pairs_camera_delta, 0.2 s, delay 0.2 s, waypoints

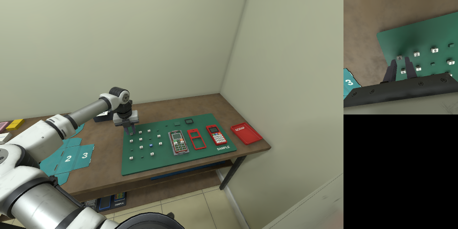R -217 91 689, 1 76 65, 97 -15 17, 23. Base. Camera 568, 0 -76 -66

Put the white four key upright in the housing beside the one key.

position x=-2 y=+4 z=+4 rotation rx=-0.3 ry=-0.2 rz=+0.8 | base forward=+0 left=+0 turn_left=+0.0
